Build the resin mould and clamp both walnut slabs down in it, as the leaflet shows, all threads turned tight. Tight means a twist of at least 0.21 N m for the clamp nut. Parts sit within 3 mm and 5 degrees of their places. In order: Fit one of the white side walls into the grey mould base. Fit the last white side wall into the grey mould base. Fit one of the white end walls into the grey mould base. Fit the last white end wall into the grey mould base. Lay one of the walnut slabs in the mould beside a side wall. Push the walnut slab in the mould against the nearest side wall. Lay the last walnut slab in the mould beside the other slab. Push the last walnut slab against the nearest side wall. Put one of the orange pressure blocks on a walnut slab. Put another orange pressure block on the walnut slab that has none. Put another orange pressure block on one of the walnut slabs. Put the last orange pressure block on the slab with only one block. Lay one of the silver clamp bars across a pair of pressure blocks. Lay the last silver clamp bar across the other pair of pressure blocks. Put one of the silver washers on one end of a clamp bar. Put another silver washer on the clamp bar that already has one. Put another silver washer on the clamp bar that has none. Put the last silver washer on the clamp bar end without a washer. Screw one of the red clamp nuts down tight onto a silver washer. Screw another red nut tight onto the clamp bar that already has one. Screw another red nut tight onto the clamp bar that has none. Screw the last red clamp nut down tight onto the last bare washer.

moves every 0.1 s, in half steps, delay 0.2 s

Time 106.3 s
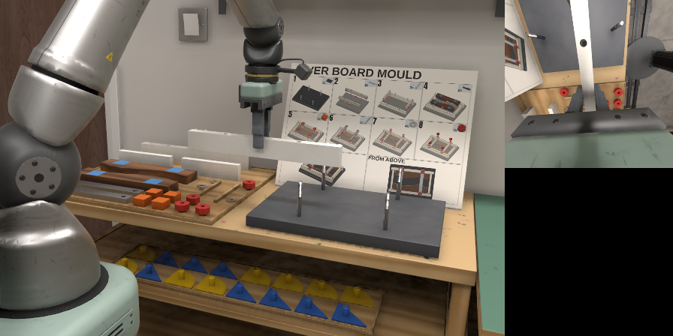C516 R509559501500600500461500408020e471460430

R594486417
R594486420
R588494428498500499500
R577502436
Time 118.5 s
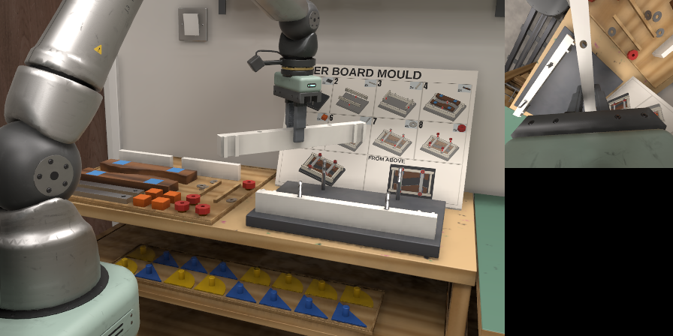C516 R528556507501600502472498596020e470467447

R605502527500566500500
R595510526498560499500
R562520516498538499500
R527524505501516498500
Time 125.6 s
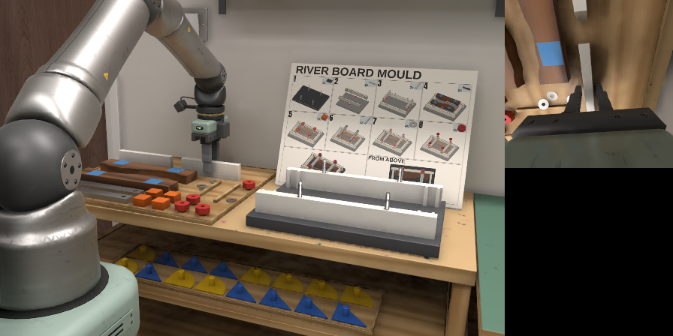C516 R475588559500600500538500593027e448491482

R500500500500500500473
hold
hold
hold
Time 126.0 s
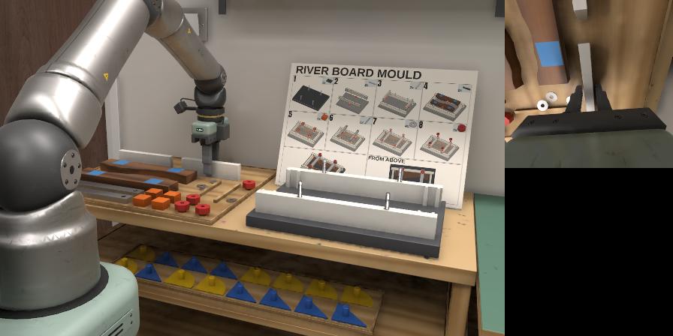C516 R475589559500600500538500593014e448491482

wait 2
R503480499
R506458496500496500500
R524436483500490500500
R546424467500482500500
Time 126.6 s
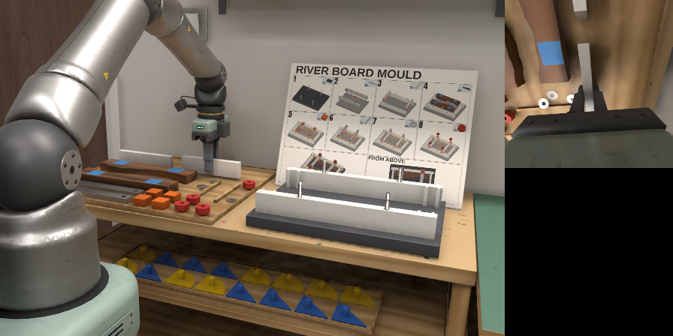C516 R476584559500600500537500593015e448489481

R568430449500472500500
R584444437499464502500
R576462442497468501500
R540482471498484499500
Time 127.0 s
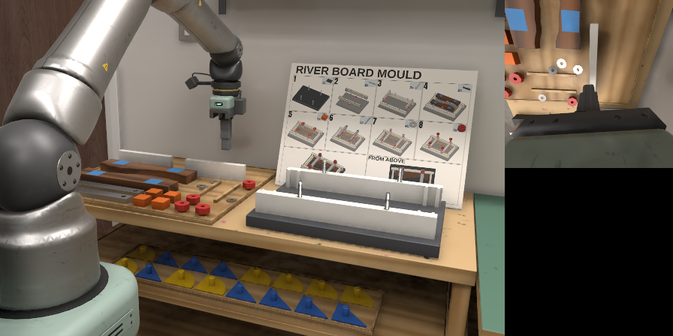C516 R490569548500600501517499599000e454479471

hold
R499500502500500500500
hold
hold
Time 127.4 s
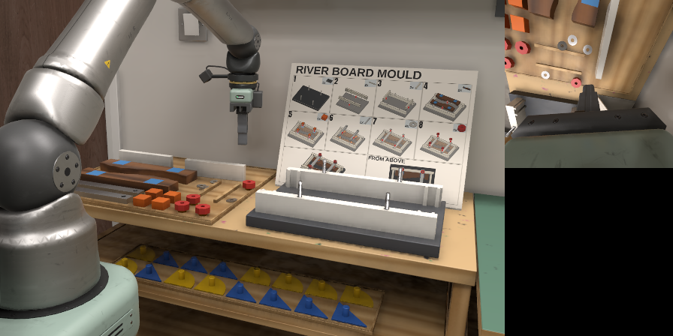C516 R495567545500600500510500600000e457477469

R497500501500500500527
R488504510500504500500
R474508520500510500500
R454516533500518500500
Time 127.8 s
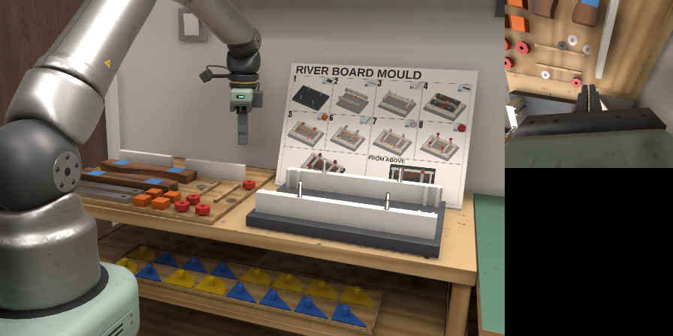C516 R494567545500600500511500599027e456478469

R441522542500524500500
R439532545500524500500
R446534540500522500500
R466534523500514500500
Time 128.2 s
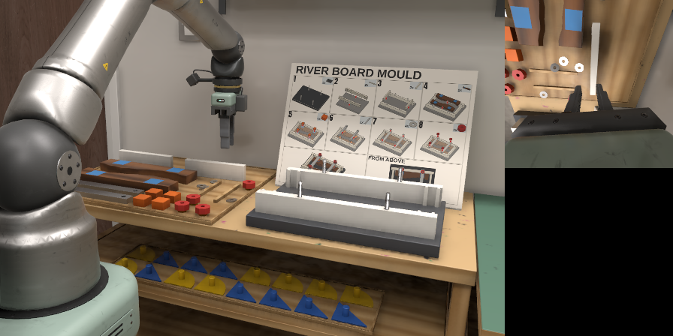C516 R482572554500600500527500596027e451482475

R487530509
R499516502
hold
hold
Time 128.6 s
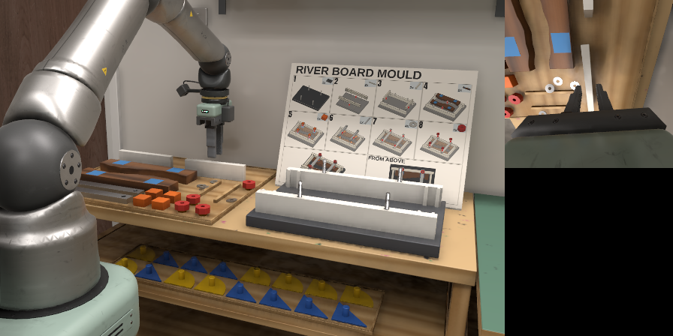C516 R478578557500600500533500595027e448486479

hold
R501514498
R501530498
R500542500
R500544500
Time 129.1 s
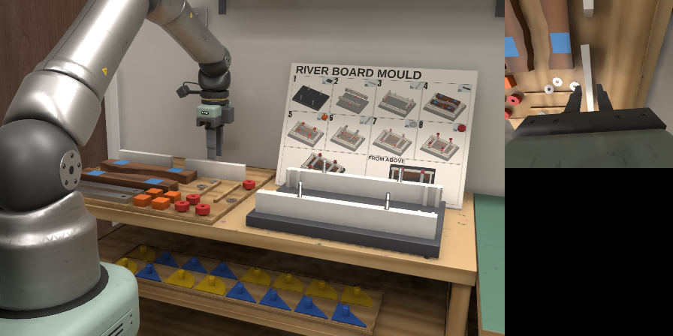C516 R478580557500600500533500595027e449487479

R500532500
R500516500
hold
hold
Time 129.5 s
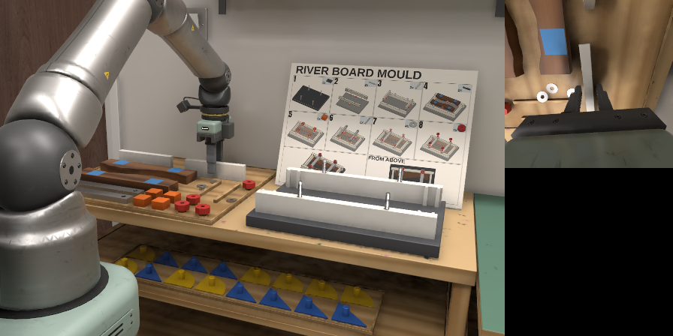C516 R478588557500600500533500595027e449490481

R500500500500500500473
hold
hold
hold
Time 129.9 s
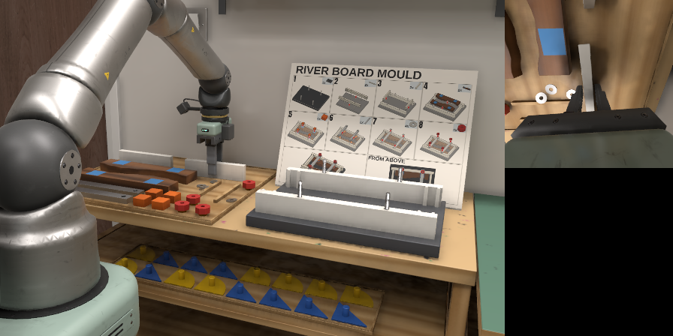C516 R478589557500600500533500595014e449490481

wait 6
R501482498
R504460496500498500500
R522436484500490500500
R545426469500482500500
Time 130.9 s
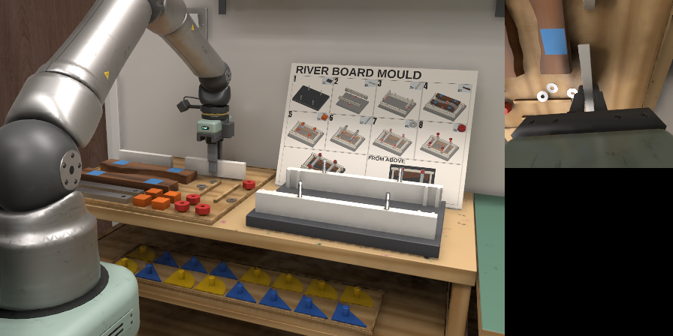C516 R478584557500600500532500595014e449488480

R567430451500474500500
R583444439499468502500
R590454433499464502500
R593460433500462500500
